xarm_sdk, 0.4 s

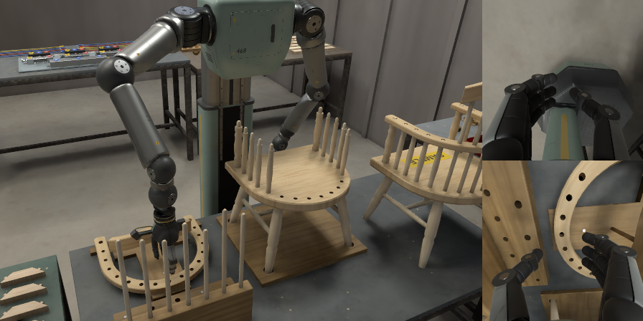R 475 -448 703, -1 0 -100, -100 0 1, 63, tips 0 -41 145, 23 39 147, 0 39 147, -23 39 147. L -140 295 426, 0 -2 -100, 100 1 0, 20, tips 0 20 145, 23 -18 146, 0 -18 146, -23 -18 146. Base. Camera 1411 -681 1566, -78 39 -48, 43 90 3
right.set_servo_cartesian([475.3, -447.9, 702.8, 179.4, -0.1, -90.1])
right.set_gripper_position(422)
right.move_thumb(0.0, -41.3, 145.3)
right.move_index(23.0, 38.7, 146.8)
right.move_middle(0.0, 38.9, 146.6)
right.move_ring(-23.0, 38.9, 146.6)
left.set_servo_cartesian([-140.0, 295.1, 425.6, 179.9, 1.2, 90.8])
left.set_gripper_position(134)
left.move_thumb(0.0, 19.9, 144.8)
left.move_index(23.0, -17.7, 146.3)
left.move_middle(0.0, -17.7, 146.3)
left.move_ring(-23.0, -17.7, 146.3)
base.move(0.0, 0.0, 0.0)

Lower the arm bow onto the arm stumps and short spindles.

right.set_servo_cartesian([475.2, -450.9, 696.7, 179.6, -0.2, -90.1])
right.set_gripper_position(418)
right.move_thumb(0.0, -40.3, 145.2)
right.move_index(23.0, 39.4, 146.8)
right.move_middle(0.0, 38.9, 146.0)
right.move_ring(-23.0, 39.6, 146.6)
left.set_servo_cartesian([-140.1, 295.2, 425.4, 179.9, 1.3, 90.8])
left.set_gripper_position(137)
left.move_thumb(0.0, 19.8, 144.8)
left.move_index(23.0, -18.6, 146.7)
left.move_middle(0.0, -18.6, 146.7)
left.move_ring(-23.0, -18.6, 146.7)
base.move(0.0, 0.1, 0.0)
